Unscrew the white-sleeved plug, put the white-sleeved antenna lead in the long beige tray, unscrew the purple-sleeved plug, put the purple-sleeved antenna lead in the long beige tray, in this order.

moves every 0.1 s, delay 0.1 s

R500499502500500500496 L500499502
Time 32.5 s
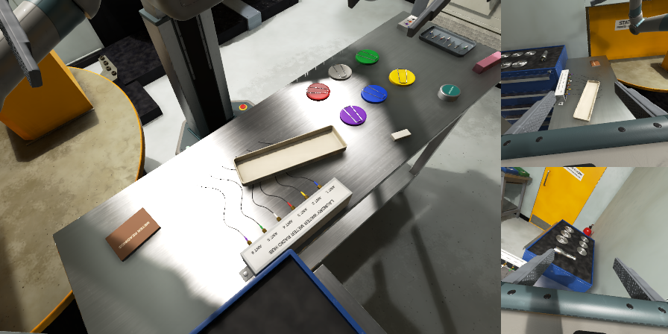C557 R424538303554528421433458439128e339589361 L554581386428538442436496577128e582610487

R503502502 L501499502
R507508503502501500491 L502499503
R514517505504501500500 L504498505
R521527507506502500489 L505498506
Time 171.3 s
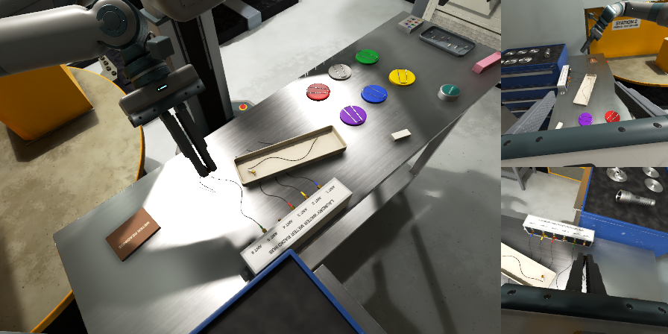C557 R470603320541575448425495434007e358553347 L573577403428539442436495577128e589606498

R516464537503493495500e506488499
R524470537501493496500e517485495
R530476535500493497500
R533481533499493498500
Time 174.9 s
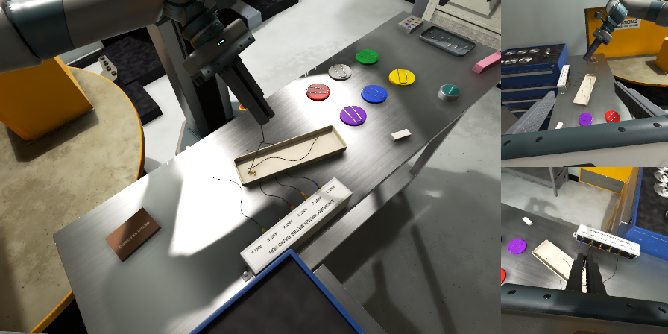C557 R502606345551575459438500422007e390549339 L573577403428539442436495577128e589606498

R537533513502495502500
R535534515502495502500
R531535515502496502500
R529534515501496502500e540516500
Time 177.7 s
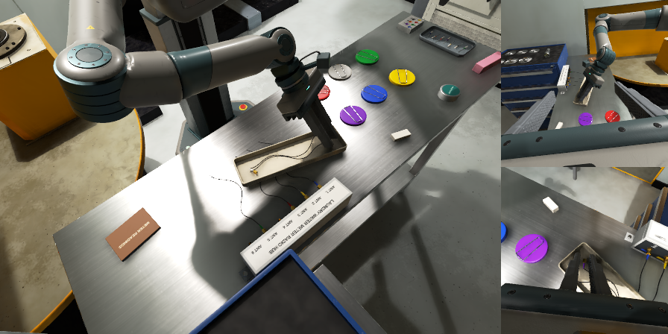C557 R537644360550581469447500415018e432569340 L573577403428538442436495577128e589606498

R490456506e492472498
R484450509500500500524e489467498
R478446513e485464498
R473445517500500500521e484466499
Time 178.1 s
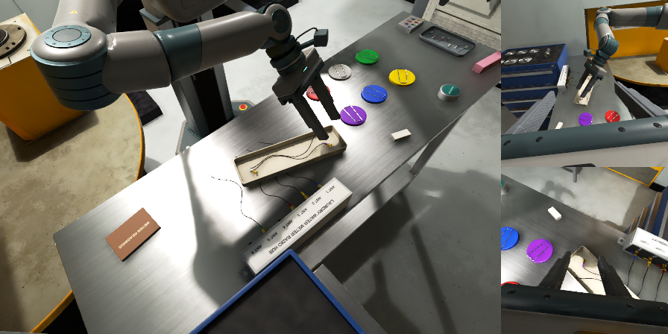C557 R533629362550581469447500415058e428558340 L573577403428538442436495577128e589606499

R471447518e483466500
R471450517500500500510
R475458515
R480467511
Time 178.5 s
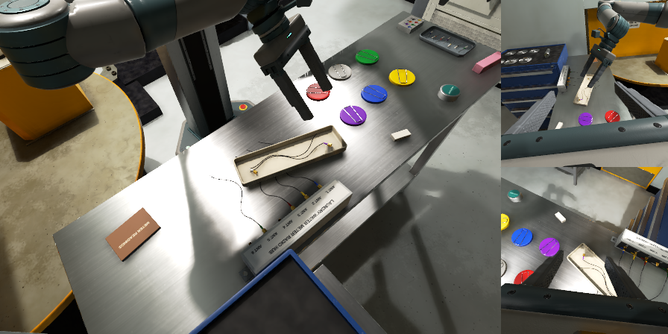C557 R525613367550580468447500415090e423548340 L573577403428538442436495577128e589606499

R487480508
R493489504
hold
hold
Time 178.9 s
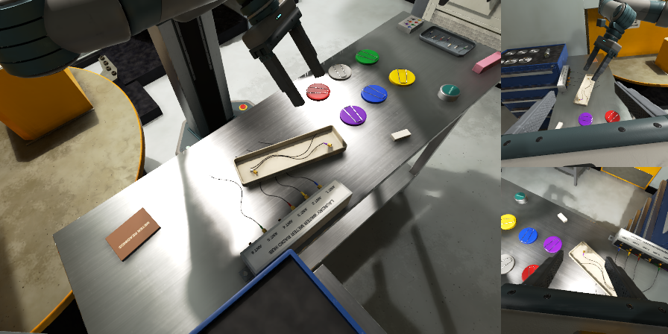C557 R522608369550581469447500415090e421545340 L573577403428538442436495577128e589606498

hold
hold
hold
hold
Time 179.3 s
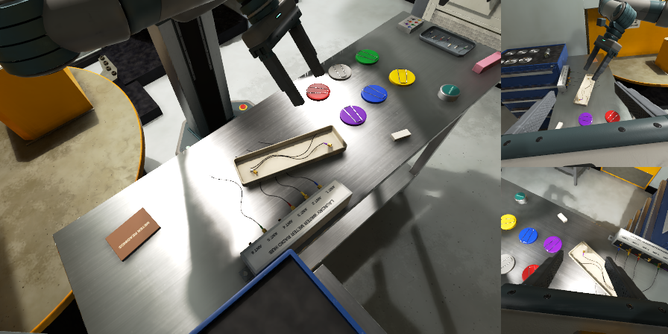C557 R522608369550581469447500415090e421545340 L573577403428538442436495577128e589606498

hold
hold
hold
hold
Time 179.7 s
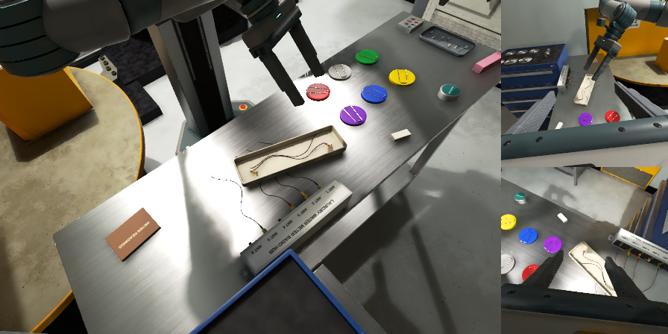C557 R522608369550581469447500415090e421545340 L573577403428538442436495577128e589606498

hold
hold
hold
hold
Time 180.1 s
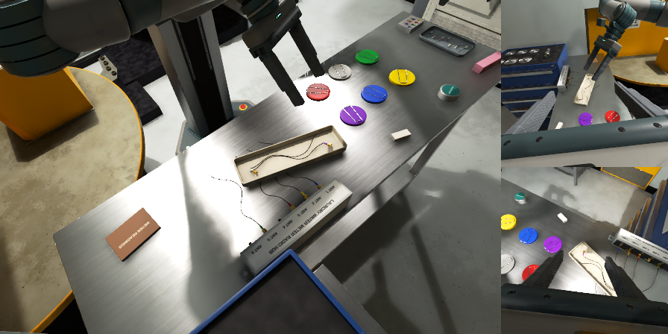C557 R522608369550581469447500415090e421545340 L573577403428538442436495577128e589606499

done
